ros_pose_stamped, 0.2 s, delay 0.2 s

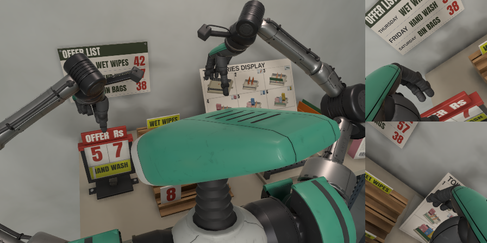R 478 -169 296, 0 0 -100, 100 0 0, 96, tips 15 -12 123, 21 106 124, 4 106 125, -13 107 122, -28 104 102. L 472 163 229, 9 -2 -100, -99 -5 -9, 28, tips 14 -26 125, 24 -68 126, 6 -69 126, -10 -42 59, -21 -40 54. Base. Camera -143 152 598, 80 -28 -53, -32 -95 1
right_pose: {position: {x: 0.4782, y: -0.1692, z: 0.2957}, orientation: {x: -0.707, y: -0.707, z: 0.000, w: 0.000}}
right_gripper: {position: 0.0960}
right_thumb: {thumb_x: 0.0150, thumb_y: -0.0120, thumb_z: 0.1231}
right_index: {index_x: 0.0211, index_y: 0.1056, index_z: 0.1242}
right_middle: {middle_x: 0.0039, middle_y: 0.1063, middle_z: 0.1253}
right_ring: {ring_x: -0.0125, ring_y: 0.1067, ring_z: 0.1216}
right_little: {little_x: -0.0281, little_y: 0.1044, little_z: 0.1022}
left_pose: {position: {x: 0.4722, y: 0.1634, z: 0.2289}, orientation: {x: -0.725, y: 0.687, z: -0.038, w: 0.024}}
left_gripper: {position: 0.0280}
left_thumb: {thumb_x: 0.0145, thumb_y: -0.0259, thumb_z: 0.1248}
left_index: {index_x: 0.0242, index_y: -0.0684, index_z: 0.1262}
left_middle: {middle_x: 0.0058, middle_y: -0.0694, middle_z: 0.1256}
left_ring: {ring_x: -0.0103, ring_y: -0.0418, ring_z: 0.0594}
left_little: {little_x: -0.0214, little_y: -0.0397, little_z: 0.0537}
base: {forward: 0.0000, left: 0.0000, turn_left: 0.000}

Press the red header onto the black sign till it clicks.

right_pose: {position: {x: 0.4779, y: -0.1692, z: 0.2959}, orientation: {x: -0.707, y: -0.707, z: 0.000, w: 0.000}}
left_pose: {position: {x: 0.3886, y: 0.1615, z: 0.2618}, orientation: {x: -0.725, y: 0.687, z: -0.038, w: 0.024}}
left_gripper: {position: 0.0339}
left_thumb: {thumb_x: 0.0145, thumb_y: -0.0224, thumb_z: 0.1247}
left_index: {index_x: 0.0242, index_y: -0.0710, index_z: 0.1252}
left_middle: {middle_x: 0.0058, middle_y: -0.0711, middle_z: 0.1256}
left_ring: {ring_x: -0.0103, ring_y: -0.0408, ring_z: 0.0650}
left_little: {little_x: -0.0209, little_y: -0.0390, little_z: 0.0582}
base: {forward: -0.0001, left: -0.0001, turn_left: 0.000}
